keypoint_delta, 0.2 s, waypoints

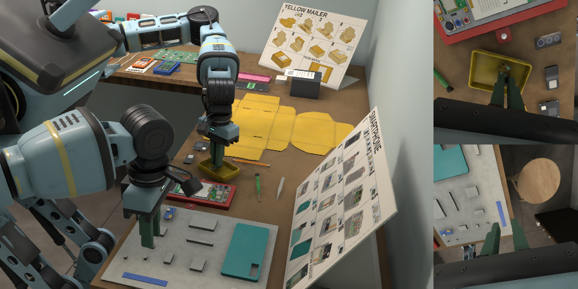R -95 537 640, 0 100 0, -24 0 -97, 22. L 28 649 1099, 0 100 -2, -73 1 68, 7. Base. Camera 676, 2 48 88, 100 -4 0

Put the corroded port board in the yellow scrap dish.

R500500500 L500510500503501497497501503 B500500500
